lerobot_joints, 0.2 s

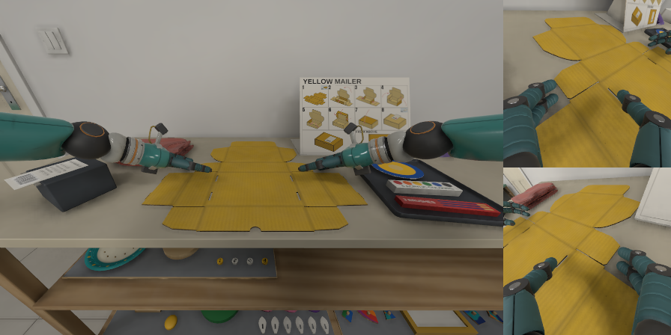R joints 57 54 -63 71 129 -23 41, 636 -183 834, 55 66 -52, 66 -72 -22, 90, tips 0 -54 146, 12 53 147, -12 53 147. L joints 59 52 -65 73 122 -19 47, 639 164 832, 56 -64 -53, -66 -73 18, 89, tips 0 54 146, 12 -53 147, -12 -52 147. Torso joints 478. Base. Head 0 28. Camera 199 0 1060, 88 0 -47, 0 -100 0
{"right_j1.pos": 57.4, "right_j2.pos": 53.8, "right_j3.pos": -63.4, "right_j4.pos": 71.2, "right_j5.pos": 129.2, "right_j6.pos": -22.6, "right_j7.pos": 40.8, "right_grip.pos": 71, "right_thumb_x.pos": 0.0, "right_thumb_y.pos": -54.0, "right_thumb_z.pos": 145.6, "right_index_x.pos": 11.5, "right_index_y.pos": 52.8, "right_index_z.pos": 146.9, "right_middle_x.pos": -11.5, "right_middle_y.pos": 52.8, "right_middle_z.pos": 146.9, "left_j1.pos": 58.8, "left_j2.pos": 52.4, "left_j3.pos": -65.4, "left_j4.pos": 72.5, "left_j5.pos": 122.2, "left_j6.pos": -19.4, "left_j7.pos": 46.9, "left_grip.pos": 71, "left_thumb_x.pos": 0.0, "left_thumb_y.pos": 54.2, "left_thumb_z.pos": 145.7, "left_index_x.pos": 11.5, "left_index_y.pos": -52.8, "left_index_z.pos": 147.0, "left_middle_x.pos": -11.5, "left_middle_y.pos": -51.9, "left_middle_z.pos": 146.9, "t1.pos": 478.3, "forward.pos": 0.0, "left.pos": 0.0, "turn_left.pos": 0.0, "pan.pos": -0.1, "tilt.pos": 27.9}

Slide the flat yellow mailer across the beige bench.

{"right_j1.pos": 58.0, "right_j2.pos": 54.5, "right_j3.pos": -64.0, "right_j4.pos": 72.2, "right_j5.pos": 128.9, "right_j6.pos": -22.2, "right_j7.pos": 41.9, "right_grip.pos": 71, "right_thumb_x.pos": 0.0, "right_thumb_y.pos": -54.1, "right_thumb_z.pos": 145.5, "right_index_x.pos": 11.5, "right_index_y.pos": 53.1, "right_index_z.pos": 146.8, "right_middle_x.pos": -11.5, "right_middle_y.pos": 53.1, "right_middle_z.pos": 146.8, "left_j1.pos": 59.2, "left_j2.pos": 52.7, "left_j3.pos": -65.6, "left_j4.pos": 72.9, "left_j5.pos": 122.1, "left_j6.pos": -19.7, "left_j7.pos": 47.5, "left_grip.pos": 71, "left_thumb_x.pos": 0.0, "left_thumb_y.pos": 54.3, "left_thumb_z.pos": 145.7, "left_index_x.pos": 11.5, "left_index_y.pos": -53.2, "left_index_z.pos": 147.0, "left_middle_x.pos": -11.5, "left_middle_y.pos": -53.2, "left_middle_z.pos": 147.0, "t1.pos": 477.9, "forward.pos": 0.0, "left.pos": 0.0, "turn_left.pos": 0.0, "pan.pos": -0.1, "tilt.pos": 27.9}
